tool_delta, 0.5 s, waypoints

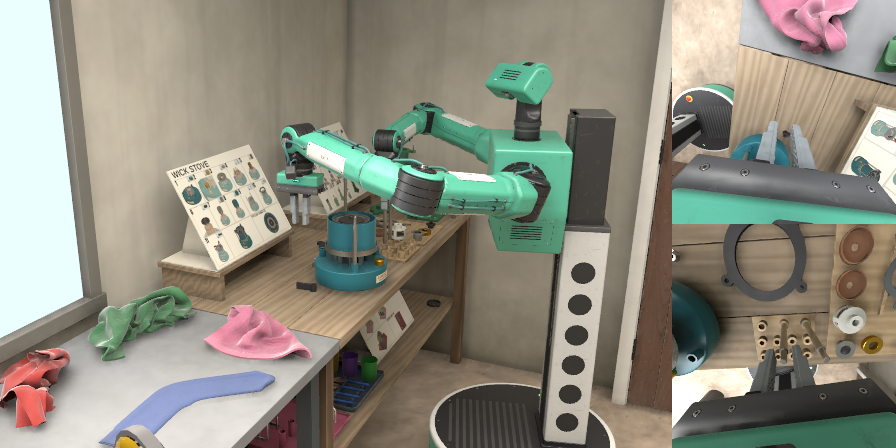R 161 626 2208, 1 100 0, 30 0 95, 22. L -90 529 1728, 0 100 0, -93 0 37, 18. Base. Camera 1570, 0 30 95, 100 0 0

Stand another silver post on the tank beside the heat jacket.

R500500500500501500478 L500500500 B500500500
